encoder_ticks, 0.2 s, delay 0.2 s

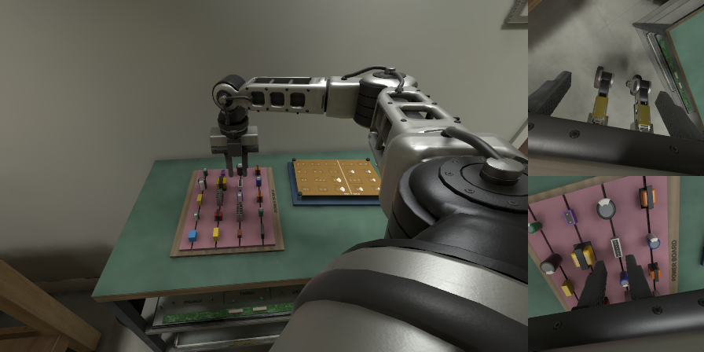R joints 80 67 -85 91 -93 86 -110, 455 -388 895, 0 1 -100, -72 -69 0, 26. L joints 105 37 -91 111 -76 93 -106, 388 113 1022, 0 0 -100, 0 -100 0, 110. Torso joints 392. Base. Head -50 40. Camera 95 -66 1276, 49 -59 -64, -77 -64 0
2963,2806,1079,3079,984,3028,798,26,3244,2467,1011,3310,1184,3106,847,110,392,0,0,2048,1478,2499

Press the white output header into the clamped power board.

2949,2805,1074,3060,979,3009,780,26,3244,2467,1011,3310,1184,3106,847,110,392,0,0,2048,1478,2499
